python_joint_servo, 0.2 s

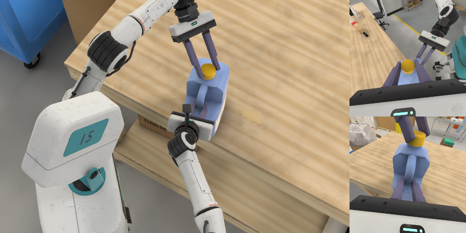R joints 109 10 -92 105 -114 46 54, 444 209 183, 42 71 -57, 86 -51 0, 24. L joints 154 -1 140 80 58 100 -114, 480 261 303, 19 -68 -71, -96 -27 0, 46. Torso joints 384. Camera 205 -504 1552, 10 45 -89, 97 -24 -1
right.servo_j([1.894, 0.170, -1.597, 1.838, -1.982, 0.798, 0.941])
right.gripper.move(0.024)
left.servo_j([2.691, -0.016, 2.440, 1.399, 1.012, 1.745, -1.991])
left.gripper.move(0.046)
torso.move(0.384)

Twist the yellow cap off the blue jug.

right.servo_j([1.896, 0.167, -1.598, 1.834, -1.978, 0.800, 0.939])
right.gripper.move(0.014)
left.servo_j([2.789, -0.153, 2.373, 1.630, 1.120, 1.576, -1.862])
left.gripper.move(0.035)
